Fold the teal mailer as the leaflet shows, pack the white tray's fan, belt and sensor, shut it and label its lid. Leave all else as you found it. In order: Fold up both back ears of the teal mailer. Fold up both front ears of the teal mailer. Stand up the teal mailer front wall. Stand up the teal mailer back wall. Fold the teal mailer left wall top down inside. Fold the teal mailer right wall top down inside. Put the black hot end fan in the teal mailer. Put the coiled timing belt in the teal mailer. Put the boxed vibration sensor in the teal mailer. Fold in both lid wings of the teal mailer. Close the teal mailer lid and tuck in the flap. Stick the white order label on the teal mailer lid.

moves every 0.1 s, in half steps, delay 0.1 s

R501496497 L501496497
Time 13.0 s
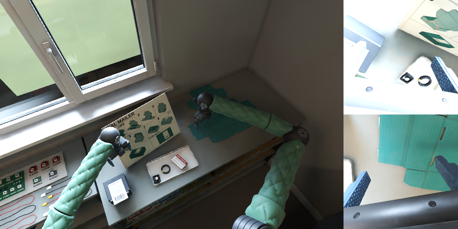C553 R535770427500600500566500575110e650737379 L420758365500600500566500575110e377721248

R501494497
R501490497e492486506 L500490496e505500511
R501482497e492480506 L498484496e505494511
R500476496e492472506 L498476496e505484511
R500470496e492466506 L501470497e507478510
R499464498e492458506 L501462497e508472512
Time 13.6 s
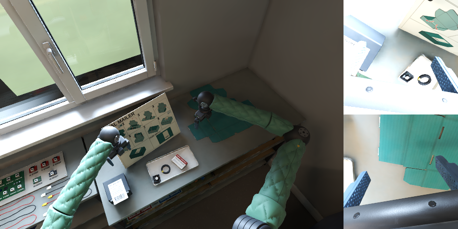C553 R536768427500600500566500575110e650735378 L420756365500600500566500575110e377718248

R499456498e492456506 L501458497e506470513
R501450497e492450506 L501452497e506464513
R501446497e492446506 L501446497e506458513
R501438497e492444506 L501440497e508456512
R500444496e492446506 L498444496e508458512
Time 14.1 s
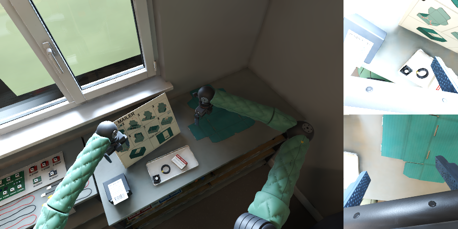C553 R536757427500600500566500575110e650724379 L420744365500600500566500575110e377708248

R500452496e492450506 L500454496e506464513
R499454498e492450506 L501456497e506464513
R499452498e492448506 L501452497e506462513
R501448497e492446506 L499448498e506458513
R500450496e494446505 L500450496e506458513
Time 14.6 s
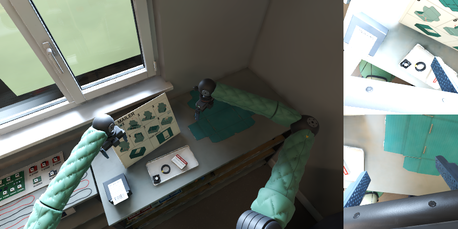C553 R535745427500600500566500575110e650712379 L420733366500600500566500575110e377696248

R500450496e492446506 L501450497e506460513
R501450497e492444506 L501450497e506460513
R501448497e492444506 L501450497e506458513
R501448497e492444506 L500448496e508458512
R500454496e492450506 L500454496e506464513
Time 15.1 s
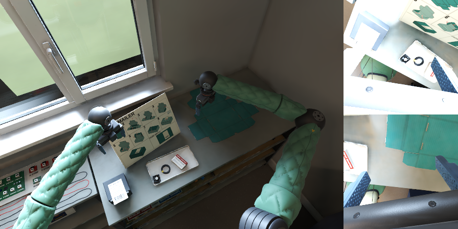C553 R536732427500600500566500575110e650700379 L420719366500600500566500575110e377683248

R500452496e492450506 L500454496e506464513
R500450496e490446507 L501452497e507460514
R499444498e490442507 L499446498e509456514
R501450497e490446507 L500452496e509462514
R501458497e492454506 L500458496e506468513
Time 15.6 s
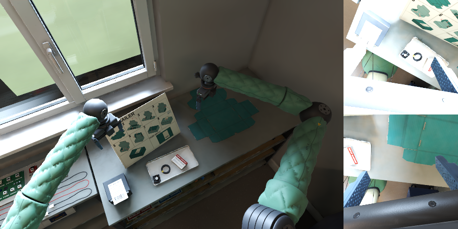C553 R535720427500600500566500575110e650688379 L420707366500600500566500575110e377671247

R500454496e492450506 L501456497e507466514
R500452496e490446507 L501450497e507460514
R500450496e490444507 L501452497e507460514
R500450496e490444507 L500448496e509458514
R501452497e490446507 L500454496e509462514
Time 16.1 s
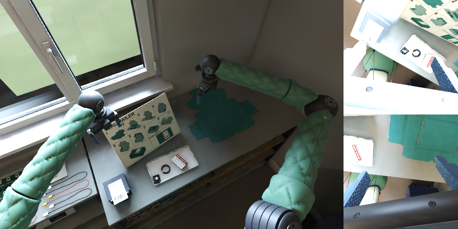C553 R536709427500600500566500575110e650677378 L420696366500600500566500575110e377660247

R501456497e490452507 L500458496e507468514
R501458497e490450507 L500458496e507468514
R498450496e490444507 L501448497e509460514
R500452496e490450507 L501456497e509464514
R500458496e490456507 L500460496e507470514
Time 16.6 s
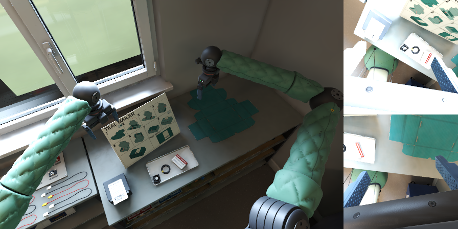C553 R535697427500600500566500575110e650665378 L420685366500600500566500575110e377648247

R501456497e490450507 L500454496e507466514
R500450496e490442507 L500450496e507460514
R500450496e490444507 L500452496e509460514
R500452496e490448507 L501454497e509464515
R500456496e490450507 L501456497e509466515
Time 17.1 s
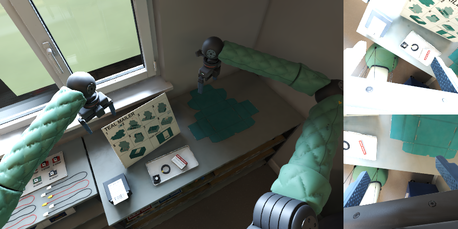C553 R535686427500600500566500575110e650655378 L420674365500600500566500575110e377638247

R500458496e490452507 L501460497e508468516
R501456497e490448507 L500456496e507464514
R501458497e490446507 L500458496e507464514
R500458496e490446507 L500460496e507464514
R499466494e490456507 L500470496e507474514
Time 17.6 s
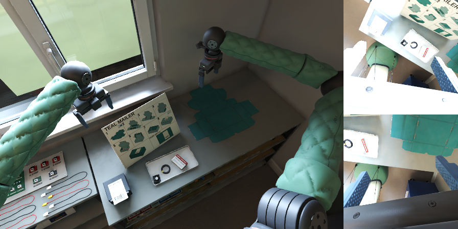C553 R536676427500600500566500575110e651644378 L420663366500600500566500575110e377627247

R500474496e490464507 L500474496e509482515
R500482496e488476508 L500482496e509492514
R501486497
L501492497
hold
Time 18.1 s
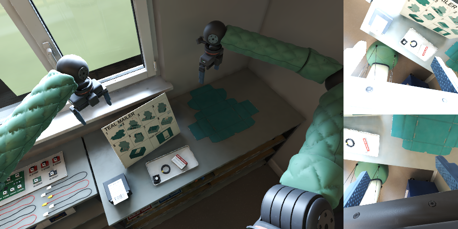C553 R535671427500600500566500575110e651638378 L420658366500600500566500575110e377621247

hold
hold
R497494495 L498496492
R493494494 L496496491 B500499498
R488496493500498500500 L492496488500498500500 B500499497
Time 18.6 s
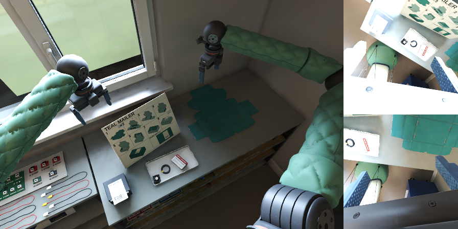C553 R535671427500600500566500575110e651638378 L420658365500600500566500575110e376621247

R485496492 L489496485 B501498495
R478496491500498500500 L484496479500498500500 B501497494
R472496491500496500500 L478496477500496500500 B501496492
R466496489500496500500 L474496473 B501496490
R462494485500496500500 L471496467500496500500 B501496488
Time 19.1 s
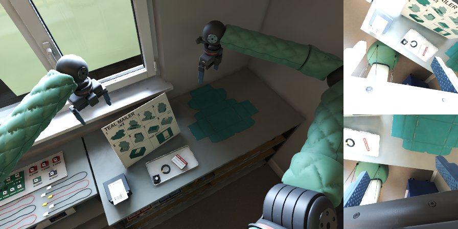C553 R535671427500600500566500575110e651635379 L420658365500600500566500575110e375622247

R458494482500494500500 L470496463502494499500 B501495487
R454496482500494500500 L465496459502494499500 B501494486
R448496483501494502500 L463496458500494500500e484500470 B502493485
R443496483501494502500e447454529 L456496454498492501500e484502470 B502493483
R438496481500492500500 L454496453500492500500e479508465 B502493482
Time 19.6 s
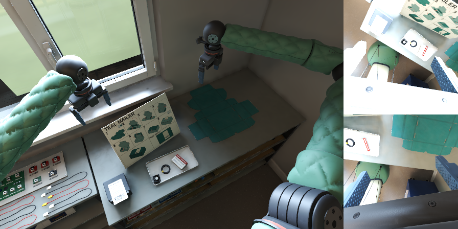C553 R535670427500600500566500575110e653628381 L420658365500600500566500575110e373623248

R437496479500492500500 L454498449500492500500e478514462 B502492481
R432494477500492500500 L449496444500492500500e477508456 B502491480
R429496476500492500500 L448496441500492500500e476510454 B502491478
R425496478500490500500 L446496441500492500500e475506448 B502491478
R422496475501490502500 L444496438500490500500 B502491477
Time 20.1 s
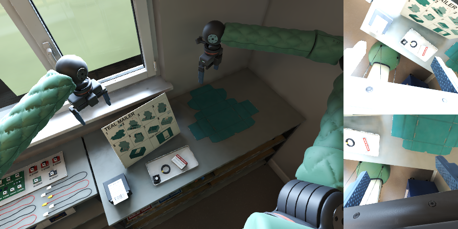C553 R535671427501600500566500575110e655618384 L420658365500600500566500575110e370623250

R422496475501490502500e423460534 L442496437500490500500 B502490477
R419494474500490500500 L439496436500490500500 B502490476
R415494474500490500500 L437496432500490500500 B503490475
R414498472500490500500 L437498432500490500500 B503490474
R412496473501490502500e412466535 L435498431500490500500 B503489474
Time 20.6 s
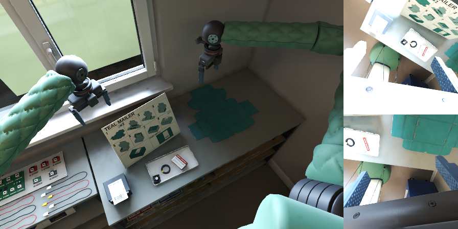C553 R535671427500600500566500575110e655608386 L420658365500600500566500575110e367625251

R415496474501490502500 L435498431498490501500 B502489474
R415496474500490500500 L436496430498490501500e477510436 B502489474
R416498471500490500500 L438496430500490500500e477508433 B503489474
R414494472500490500500 L437496432500490500500e478510435 B503489475
R415496474500490500500 L435498433500490500500e479510432 B502490475
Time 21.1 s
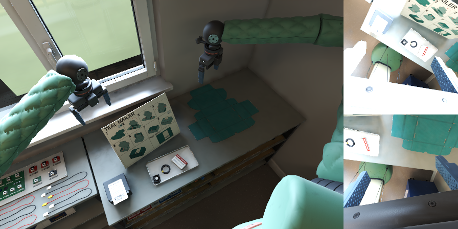C553 R535671427500600500566500575110e656601388 L420658365500600500566500575110e366626252

R413496475500490500500 L436498435500490500500 B502490475
R418498472501490502500e415490531 L441498435500490500500 B503490475
R417494473501490502500e414484529 L441494435499490498500 B503490475
R425498478500490500500e416488528 L445496440500490500500 B502490477
R425498478500492500500e418492528 L443498440500490500500 B502490477
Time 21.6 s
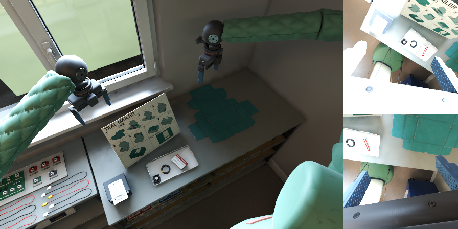C553 R535670427500600500566500575110e655595390 L420658365500600500566500575110e366628253

R428496479501492502500 L447496443500492500500 B502491478
R433496480501492502500 L453496447500492500500 B502492480
R435498480500492500500 L453498447498492501500 B502492480
R440498480500492500500e429498522 L456498452498492501500 B502492481
R445498482500492500500e434496520 L460496457500494500500 B502492482
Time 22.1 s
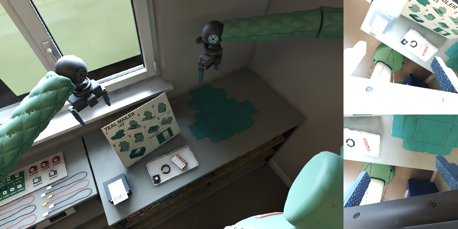C553 R535670427500600500566500575110e655593390 L419658365500600500566500575110e367631252

R450498484500494500500e439500520 L463496460500494500500 B502493484
R456496485501494502500e442502518 L468496460500494500500 B502494485
R459496488501494502500e449506518 L470496465500494500500 B501495487
R461496487 L473496466500494500500 B501495488
R468498488500496500500 L476494472 B501495489
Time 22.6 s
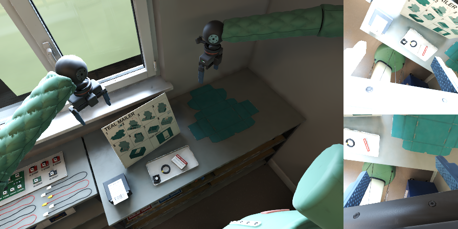C553 R535670427500600500566500575110e655591390 L419658365501600500566500575110e369633252

R475498490500496500500 L483496477501496502500 B501496491
R479498492 L487496482 B501497492
R484498494500498500500 L491496485 B501498494
R489496494 L491496486 B500498496
R494498496 L496498491500498500500 B500499498
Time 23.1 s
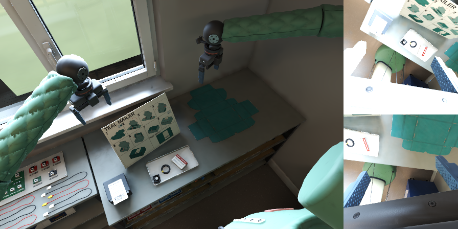C553 R535671427500600500566500575110e655591390 L420658365500600500566500575110e370634253

L499496494
hold
hold
hold
R517512503500502500460 L520510504502502499460
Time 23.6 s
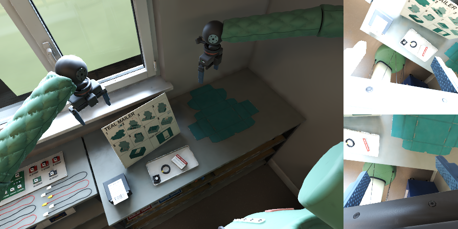C553 R535671427501600500566500575110e655591390 L419658365500600500566500575110e371634252

R530532512500504500460 L537528513502504499460
R551564533501508502460 L563554535502506499460
R566592555501510502460e521558517 L583574558502508499460
R577612570499512503477e521566517 L595588575500508500479
R579618573499512503500e519572517 L599592579500508500500
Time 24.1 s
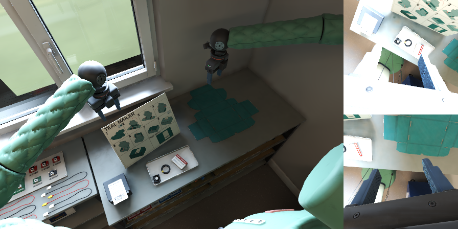C553 R546686436500600500571500571061e661598392 L433671374501600502570498572060e372636262

R576614573499512503500e517574517 L597592576502510499500
R577610570499514503500e512572516 L598594571502510499500
R579612569500514500500e508576516 L598594571502510499500
R576610568501512502500e501578517 L596590572502508499500
R577614570501512502500e499584516 L597592574502510499500
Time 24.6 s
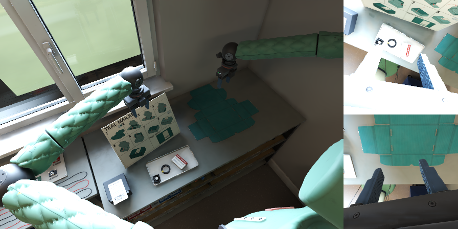C553 R565717455498600498578502562060e668615394 L458697395501600501575498566060e380643290

R578614572501512502500e492580515 L597592576502510499500
R579618573499512503500e483586517 L601594579501510497500e572546612
R576614573499512503500e479588516 L598594578503508496500
R577612570501514502500e473592517 L595590575504508498500e547530562
R577614570501514502500e464598517 L597596574502510499500e594560602
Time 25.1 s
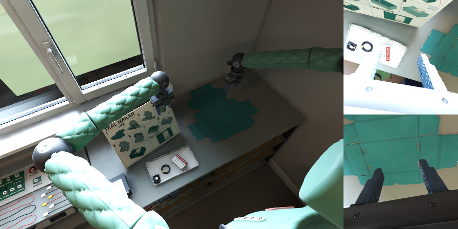C553 R584748475496600497585505553060e670634396 L483722416503600502580496560060e395654317

R571616566501512502500e453604518 L596590577501510502500e606566603
R563620559500510500500e443614516 L597596576500510500500e611572596
R545616543500508500500e437610512 L591590576504510498500e610562583
R525610526e432604510 L594592577504510498500e619560579
R509588509503502501500e437588507 L593594576504508498500e625562574
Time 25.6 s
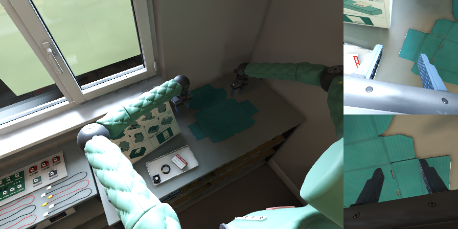C553 R601779491495600496589506545060e664656398 L508747436504600501585496552060e419668340

R498560501 L592592574502508499500e636564569
R498528496 L589598571502508499500e643568561
R498506496 L579598565502508499500e642566548
L560608547504506498500e629572534
L533604529504504500500e603566516
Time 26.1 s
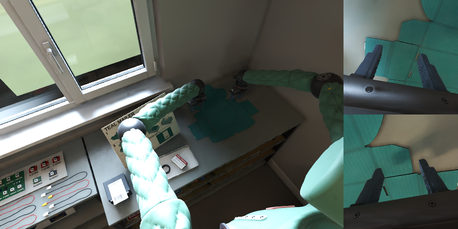C553 R602791492494600497589506544060e659666398 L531773455505600501589495545060e450682356

L510590513e579560507
L497562504e556544502
L493532499
hold
L499496498500500500500
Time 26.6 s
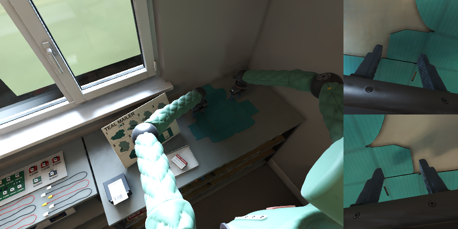C553 R601791492494600497589506544060e658666399 L533791458505600502590495544060e462693357

hold
hold
hold
hold
L496494495
L496492495
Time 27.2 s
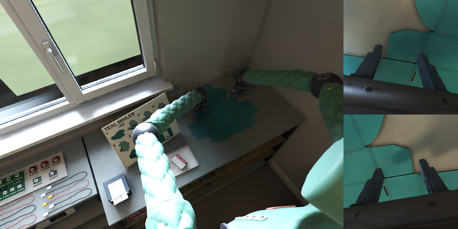C553 R601791492494600497589506544060e658666399 L534791458505600502590495544060e463693357

hold
hold
L500496496
hold
L498496496
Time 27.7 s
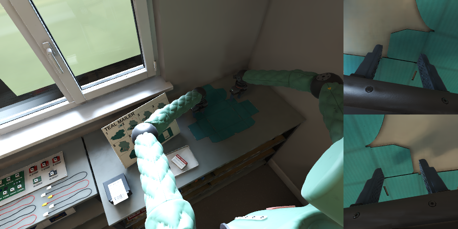C553 R601791492494600497589506544060e658666399 L533791458505600502590495544060e462693357

Re481548498
Re489562492
Re490568489
Re488564488
R498496496e482566491
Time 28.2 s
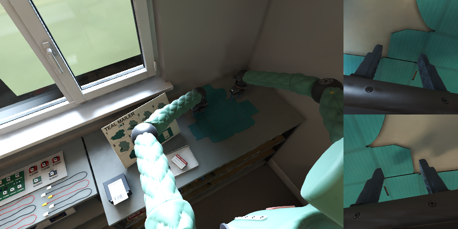C553 R601791492494600497589506544060e661672397 L533790458505600502590495544060e462693357

Re480564490
Re478562491
Re477560489
Re473562490
R501496497e472556491
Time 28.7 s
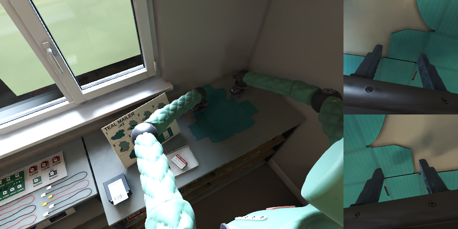C553 R601791492494600497589506544060e665684392 L533791458505600502590495544060e462693357

Re468540497
hold
hold
hold
hold
R494512496 L500518500
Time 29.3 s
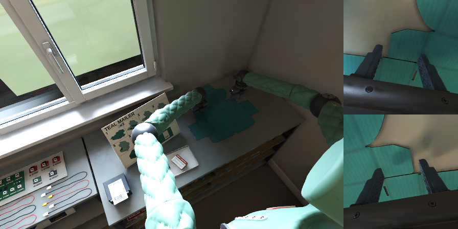C553 R601791492494600497589506544060e666689390 L533791458505600502590495544060e462693357

R489530496 L504536503
R489528494 L505534502
R490514494 L508514503502500499500
R489502492 L508502503
R487498491 L510500502
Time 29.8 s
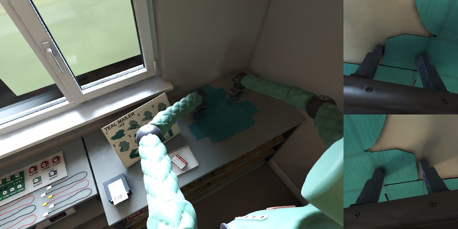C553 R600796491495600498589506544061e663692390 L534797459505600502589495544061e466696357

hold
R494496496 L504498500
R496492495500500500500 L504494500
R496486495 L504488500
R493478494 L506478499
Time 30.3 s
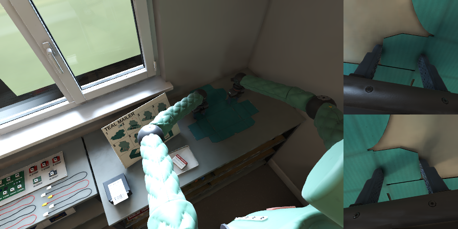C553 R599796491495600498590505544061e662692390 L535797459504600502589495544061e468696357

R490472494 L506470499
R488466493 L511466499e523490511
R484464490 L514464502
R480462490 L518462505
R474464488498500501496 L523464507501500497496
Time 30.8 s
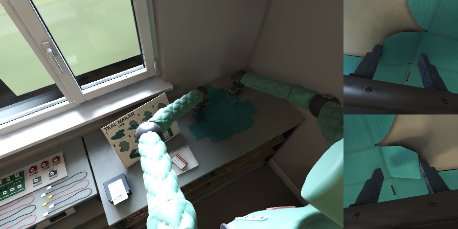C553 R597790490496600498590505544062e665690390 L536790460504600502589495544061e466693358

R471472485497500504500 L527470511
R467480482496500506500e473504508 L532478512504500494500
R467488482494500516500e475512507 L533484513508500483484
R466494483488498526468 L532494512512500474468
R465504481484498532500 L535508512515502466500
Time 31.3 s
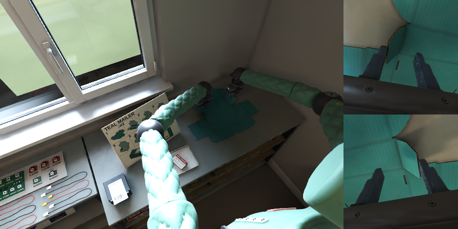C553 R592782487491600496589510544050e666686391 L542781463509599505589490545036e468690360

R459516479481500535485 L537520513518502463495
R459530479484500532500 L540530514515500466500
R461538478490500525500 L538540515510500475500e528546489
R465548481493500514500 L535550512505500487500
R462534480 L535536512
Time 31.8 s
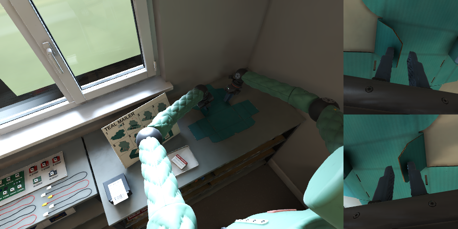C553 R583786483468593484584536541024e665694388 L551786467533593515584464541024e466698356

R471516481 L527518505
R479514479 L519518498
R486514484 L512516497
R492510493
R506486504502500495500e470494512 L492484497499500503500
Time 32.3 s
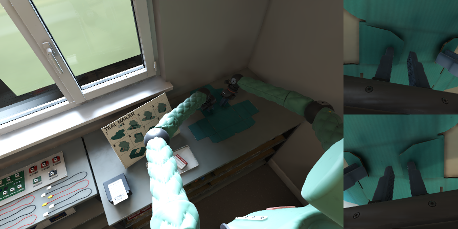C553 R577792480466593484583537541024e662699387 L557792469534593516583463541024e474703356

R519458511503500492520e487474515 L478458491497500508520
R532440516508500485500 L466442485494500516500
R540446510511500477536 L463446473489500523536
R553466491512500474500 L468466451488500526500e500464513
R568486470510500475500 L479488426488500526500e494478505
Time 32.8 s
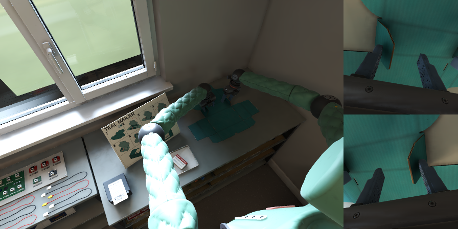C553 R583784482476596488586526543059e667691389 L551784467524596512587473542059e469695358

R579502434508500483500 L501500398491500518500e480496496
R580504407505500491500 L519506376494500510500e466510485
R592512395503500492500 L522512364496500506500e459514479
R592512399503500492500 L515514363496500506500e464518479
R593516406503500492500 L510516365496500506500e468518480
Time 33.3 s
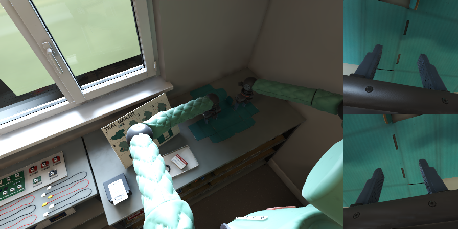C553 R606784463491599496589510544060e690685380 L553784437509599505589489544060e456692355

R586516415502500495500 L508518377496500506500e478520482
R561522441500500496500 L507524411495500504500e494522487
R538528462 L503530445
R512518483 L502520477
R505504496 L499506494
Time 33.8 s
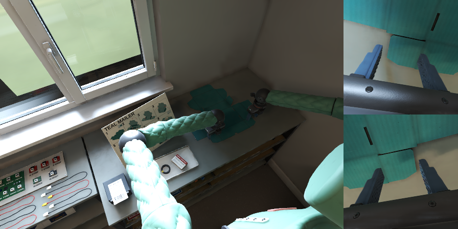C553 R622790448495600497590506544060e707682368 L554790414505600503589494544060e448695350

R499498498
hold
hold
hold
R498494496
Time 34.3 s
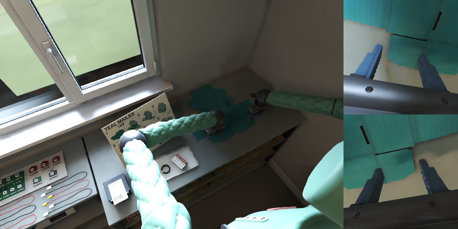C553 R623790448495600497590506544060e708682367 L555791414505600503589494544060e449696350

R497492495 L501498497
hold
hold
R498500496 L499500498
R498520496502498499500 L503516496
R497540495 L505532497501500502500
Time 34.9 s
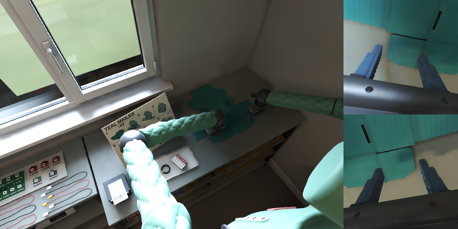C553 R622790447495600497590506544060e708682367 L555791414506600503589494544060e449696350

R495536494 L506530499
R491518495 L507516501
R489502494 L507504501
R487500491 L510500502
R488500493
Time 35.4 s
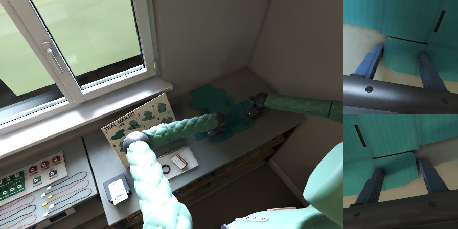C553 R622797447496600498589505545061e706685368 L557797414504600503590495544061e452699350

L506498499
R494494496 L504492498
R494488496 L504488500
R494480496 L504478500
R490472494 L506472499e508490507
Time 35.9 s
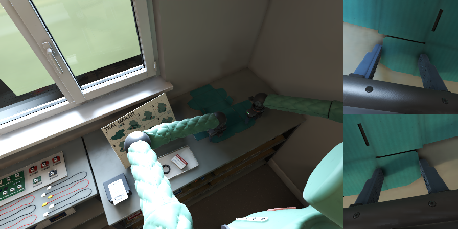C553 R621796446496600498589505545061e706686368 L557796415504600502590496544061e453699350

R487466491 L509466500e511486510
R484464490 L512464503
R480464490 L518464505
R476466487499500503496 L521466508501500497496
R471474485e486498513 L527472510
